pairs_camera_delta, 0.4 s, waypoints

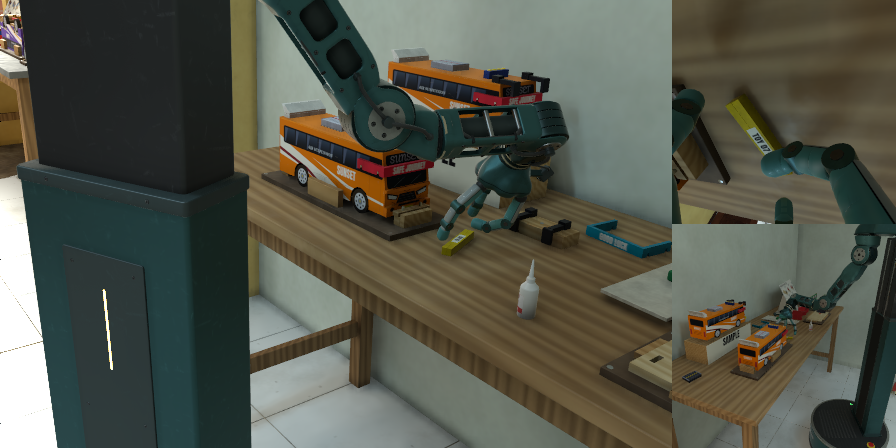R 247 14 1234, -28 83 48, -6 49 -87, 96, tips 0 -81 153, -10 -6 134, -66 38 152. Base. Camera 481, 3 -93 -36

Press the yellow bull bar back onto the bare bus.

position x=-1 y=+5 z=+1 rotation rx=+0.8 ry=-0.2 rz=+0.9 index index_x=+1 index_y=+0 index_z=+1 middle middle_x=+0 middle_y=+0 middle_z=+0
